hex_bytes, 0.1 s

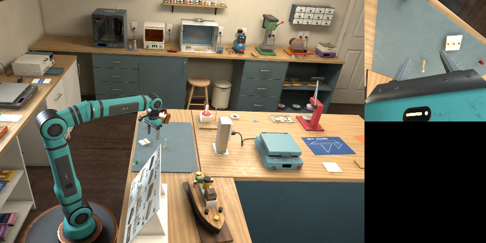R -114 992 1511, 1 100 -1, -70 1 71, 71. Base. Camera 1127, 3 51 86, 100 -6 0

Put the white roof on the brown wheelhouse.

7E492F8A47FF8038745A5800800800
